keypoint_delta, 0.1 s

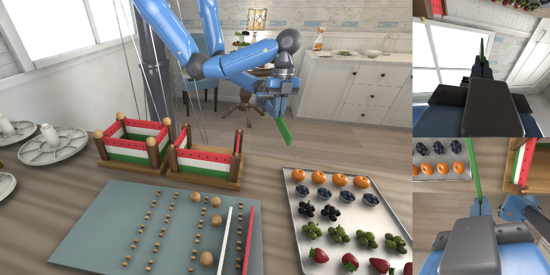R 245 325 604, 0 98 -20, -100 1 3, 7. L 246 338 654, -3 0 -100, 100 0 -3, 7. Base. Camera 539, 0 57 82, 100 1 0

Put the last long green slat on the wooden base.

R500500500493500500506500500 L499499500519501500485501500 B500500500
